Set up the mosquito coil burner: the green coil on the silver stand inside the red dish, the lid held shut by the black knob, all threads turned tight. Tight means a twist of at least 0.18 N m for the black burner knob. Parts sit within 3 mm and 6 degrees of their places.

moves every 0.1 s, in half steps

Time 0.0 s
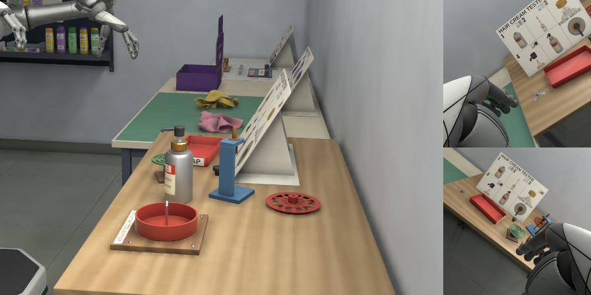C516 R349551671500600500600500496103t509490633i525612635m507613635r489613631e275548618 L412570770500600500400500504104t509510633i525388635m507387635r489387631e380535857

R497498503 L497498503
R499498503
R503498501
R507500502502500499500e511504500
R514502504504500499500e517508500
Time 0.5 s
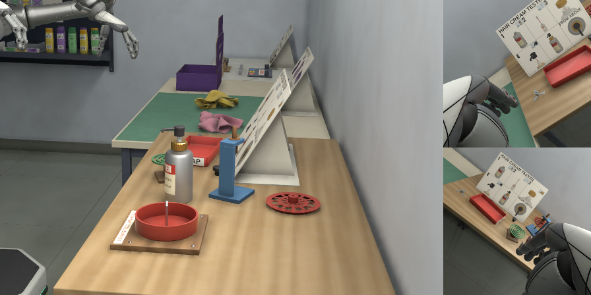C516 R350551671500600501600500496103t509490633i525612635m507613635r489613631e276548618 L411570770500600500400500504104t509510633i525388635m507387635r489387631e380535857

R521502505504500499500e521508499
R528502507504500499500e529510498
R535502509506502500500e539506501
R540504511506502500500e540508501
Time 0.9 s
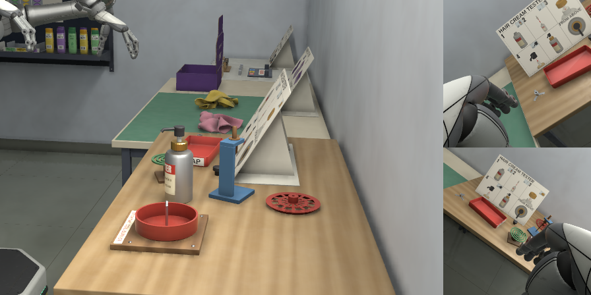C516 R356552672500600504600500496103t509490633i525612635m507613635r489613631e283550618 L411570770500600500400500504104t509510633i525388635m507387635r489387631e380535857

R543504513504500499500e550510504
R548504515504498499500e553508505
R552502520e553502505
R551502524502500499500e555500506
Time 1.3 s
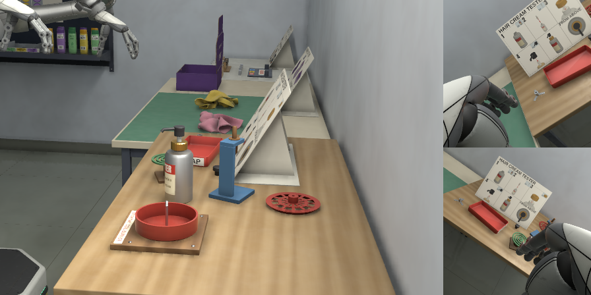C516 R367553675499600507600501496103t509490633i525612635m507613635r489613631e293550619 L411570770500600500400500504104t509510633i525388635m507387635r489387631e380535857

R552498526e558496509
R552498528499498498500e560492513
R550496527e553490513
R545494526497500499500e550482514
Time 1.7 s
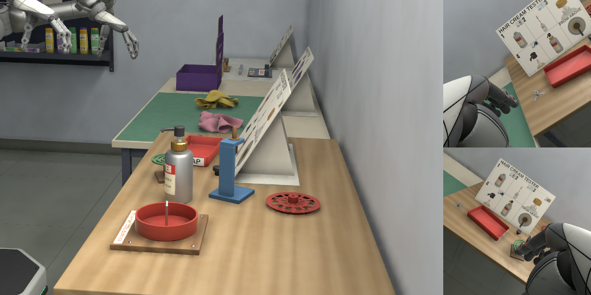C516 R379553680499600507600502497103t509490633i525612635m507613635r489613631e306547621 L412570770500600500400500504104t509510633i525388635m507387635r489387631e380535857

R541492526495500498500e545480514
R537492525495500498500e541478515
R531492523495500498500e534478513
R526492519495500498500e527480512
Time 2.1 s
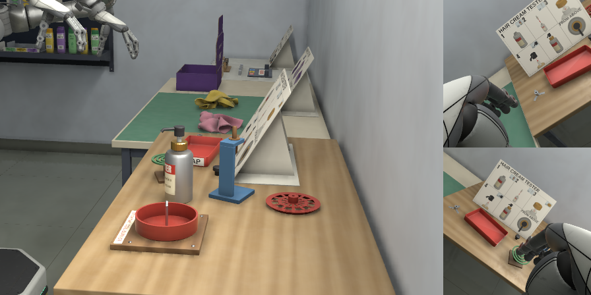C516 R388552684499600503600501497103t509490633i525612635m507613635r489613631e315542624 L411570770500600500400500504104t509510633i525388635m507387635r489387631e380535857

R518492515497500497500e520484510
R512492511497500497500e515490507
R507494508e513494506
hold
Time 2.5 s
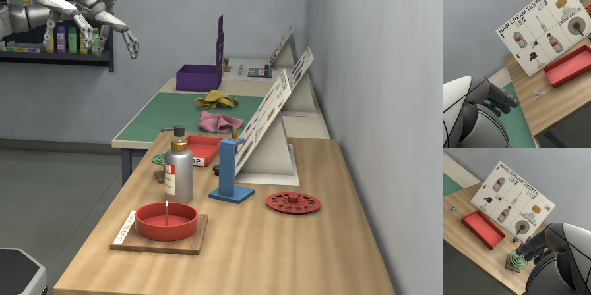C516 R391551686500600500600500497103t509490633i525612635m507613635r489613631e318539626 L411570770500600500400500504104t509510633i525388635m507387635r489387631e380535857

hold
hold
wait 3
R495496504
hold
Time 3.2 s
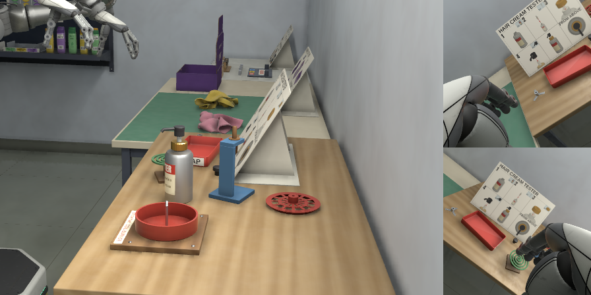C516 R391551686500600500600500497103t509490633i525612635m507613635r489613631e318539626 L411570770500600500400500504104t509510633i525388635m507387635r489387631e380534857

hold
hold
B502499500
B507495500
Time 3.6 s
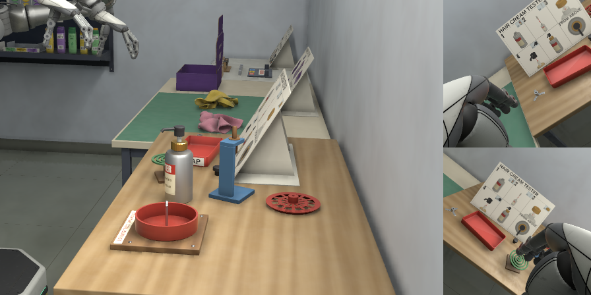C516 R391551686500600500600500497103t509490633i525612635m507613635r489613631e318538626 L411570770500600500400500504104t509510633i525388635m507387635r489387631e380535857

B514490500
B521484500
B529479500
R501500497 B535475500
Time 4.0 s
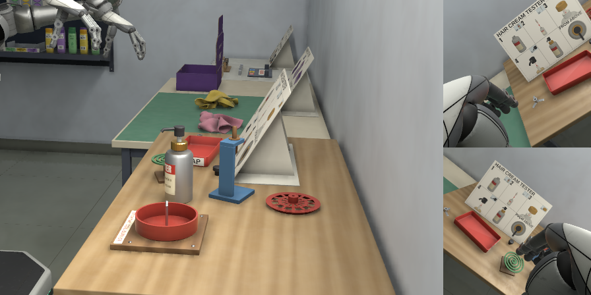C516 R400551680500600500600500497103t509490633i525612635m507613635r489613631e327539619 L420570764500600500400500504104t509510633i525388635m507387635r489387631e389535850

B540471500
L498498501 B545468500
B549465500
B552463500
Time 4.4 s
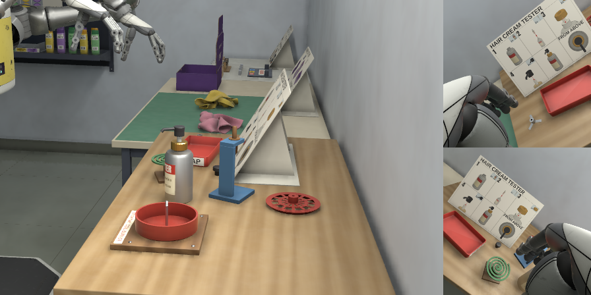C516 R418551665500600500600500497103t509490633i525612635m507613635r489613631e345539605 L439570749500600500400500504104t509510633i525388635m507387635r489387631e408535836

B553462500
B554461500
B553461500
B552463500
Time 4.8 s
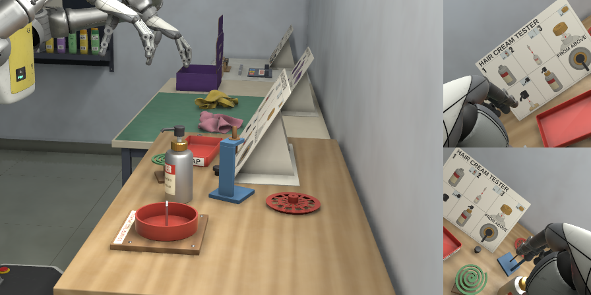C516 R441551647500600500600500497103t509490633i525612635m507613635r489613631e368538587 L462570731500600500400500504104t509510633i525388635m507387635r489387631e430534818

B549465500
B545468500
B540471500
B534475500
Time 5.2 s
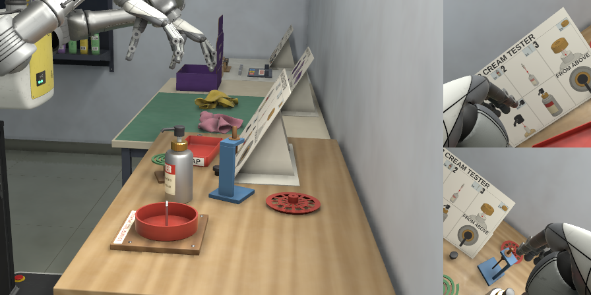C516 R461551632500600500600500497103t509490633i525612635m507613635r489613631e387538572 L481570716500600500400500504104t509510633i525388635m507387635r489387631e449534804

B528480500
B521485500
B514490500
B507495500
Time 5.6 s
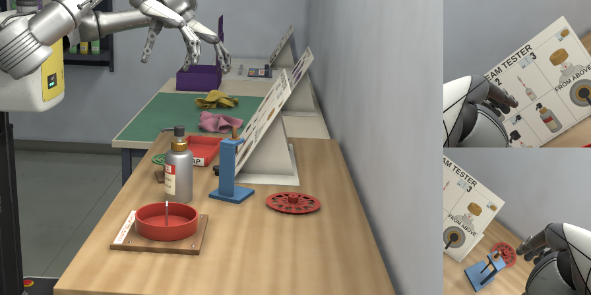C516 R470551625500600500600500497103t509490633i525612635m507613635r489613631e396538565 L490570709500600500400500504104t509510633i525388635m507387635r489387631e458534796

hold
hold
hold
hold
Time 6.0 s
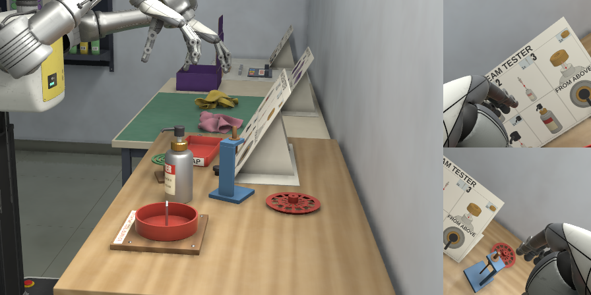C516 R470551625500600500600500497103t509490633i525612635m507613635r489613631e397538564 L490570709500600500400500504104t509510633i525388635m507387635r489387631e459534796

hold
hold
hold
hold
